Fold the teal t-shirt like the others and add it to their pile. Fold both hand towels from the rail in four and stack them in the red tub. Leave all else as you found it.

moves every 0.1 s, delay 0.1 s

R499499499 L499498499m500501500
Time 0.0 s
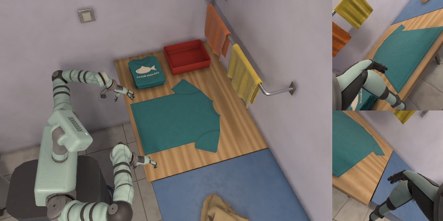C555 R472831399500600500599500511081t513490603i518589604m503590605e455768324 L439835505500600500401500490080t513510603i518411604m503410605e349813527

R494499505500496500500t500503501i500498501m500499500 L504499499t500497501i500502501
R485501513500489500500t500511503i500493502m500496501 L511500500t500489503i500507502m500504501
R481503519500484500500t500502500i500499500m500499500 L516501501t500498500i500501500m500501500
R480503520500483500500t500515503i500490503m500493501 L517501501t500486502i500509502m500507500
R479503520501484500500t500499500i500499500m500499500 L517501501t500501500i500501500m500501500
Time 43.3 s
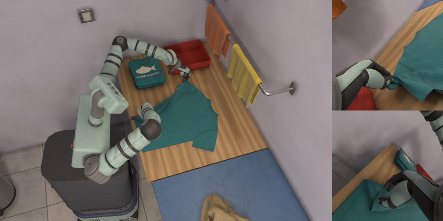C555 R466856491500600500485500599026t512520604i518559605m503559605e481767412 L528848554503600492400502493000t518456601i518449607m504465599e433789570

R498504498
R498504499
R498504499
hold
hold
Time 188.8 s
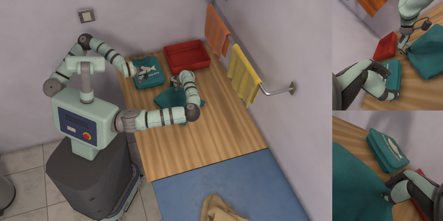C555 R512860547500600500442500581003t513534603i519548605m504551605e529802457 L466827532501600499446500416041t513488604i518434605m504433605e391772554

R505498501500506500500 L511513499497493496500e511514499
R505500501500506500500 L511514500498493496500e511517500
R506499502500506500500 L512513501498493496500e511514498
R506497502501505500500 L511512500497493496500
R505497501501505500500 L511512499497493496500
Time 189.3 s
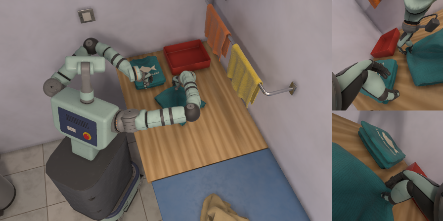C555 R516860548500600499451500587003t513534603i519548605m504551605e529801457 L474835532508599494459498409041t513488604i518434605m504433605e397778552

R504498501500506500500 L511513499497493496500
R505498501500506499500 L511513500497492496500
R505498502500506499500 L511513500497493496500
R505498502500506500500 L512513499497493496500
R505499501500505500500 L512513500498493495500
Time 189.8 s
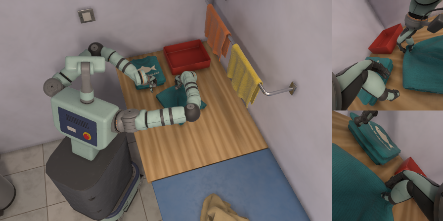C555 R519860549500600500461500592003t512534603i519548605m504551605e529800456 L481843532516598490472495404041t513488604i518434605m504433605e403784549

R505499501500505500500 L511513500498493495500e510521497
R505498501500506500500 L511513499497493496500e510527498
R504498501500505500500 L510512499497493496500e508527498
R502498501500503499500 L505506500e505518499
L501501500500498499500
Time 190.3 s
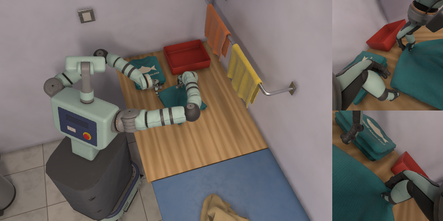C555 R523860550499600500471500596003t512534603i519548605m504551605e529800456 L488851532525596487485491402041t513488604i518434605m504433605e408794547

hold
L498498499
hold
hold
hold
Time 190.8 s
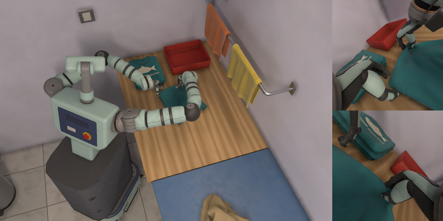C555 R523860550500600500472500596003t512534603i519548605m504551605e529800456 L489852532525596488486491401041t513488604i518434605m504433605e408796547

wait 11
L502499503500499499500t500501500i500499500
L505501506501497498500
L506502507502497498500
L506503506502497498500m500499500e504513497
L504503505501496498500e504516498
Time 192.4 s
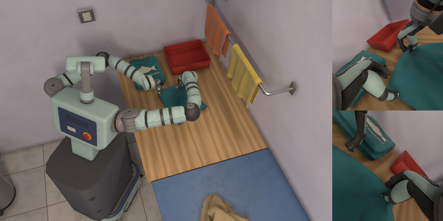C555 R523860550500600500472500596003t512534603i519548605m504551605e529800456 L492853535528596490490493401042t513488604i518433605m504433605e409797546

L502504504501496498500e503513498
L501504502501497499500e503509497
L500504500501498499500
L499505499
L498506499
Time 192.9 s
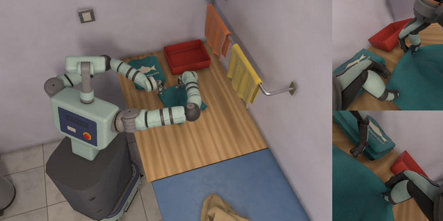C555 R523860550500600500472500596003t512534603i519548605m504551605e529800456 L493856536531595493495494400043t513488604i518433605m504432605e411802545

L498507499
L499508499
L499508498
L499508498
L499505499t500501500
